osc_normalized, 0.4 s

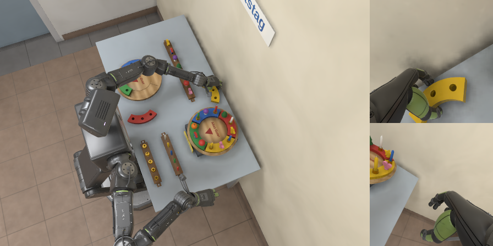R 352 -431 234, 5 -1 -100, 99 -15 5, 60, tips 15 9 125, 24 84 126, 6 84 125, -10 40 66, -21 39 60. L 684 174 24, 2 0 -100, -100 -10 -2, 62, tips 15 -8 124, 24 -85 126, 7 -86 126, -10 -41 66, -21 -39 59. Base. Camera 182 -558 1712, 14 33 -93, 93 -38 1

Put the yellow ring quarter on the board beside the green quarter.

[0.000, 0.000, 0.000, 0.000, 0.000, 0.000, -0.26, 0.000, 0.000, 0.000, 0.000, 0.000, 0.000, 0.000, 0.000, 0.000, 0.000, 0.000, 0.000, 0.000, 0.000, 0.000, 0.003, -0.003, -0.003, 0.000, 0.000, 0.000, -0.17, 0.000, -0.037, 0.000, 0.000, 0.031, 0.000, 0.000, 0.038, 0.000, 0.000, 0.000, 0.000, 0.000, 0.000, 0.000, 0.000, 0.000, 0.000]
